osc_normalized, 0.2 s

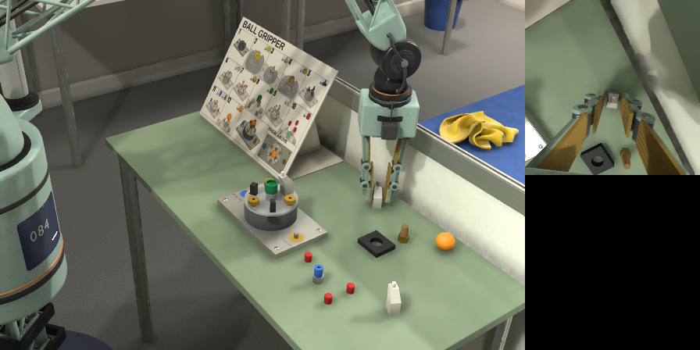R 765 398 803, 0 0 -100, 97 23 0, 31. Base. Camera 865 -923 1693, -23 80 -55, 96 28 1

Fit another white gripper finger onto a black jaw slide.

[0.000, 0.000, 0.000, -0.007, -0.004, -0.005, 0.89, 0.000, 0.000, 0.000]
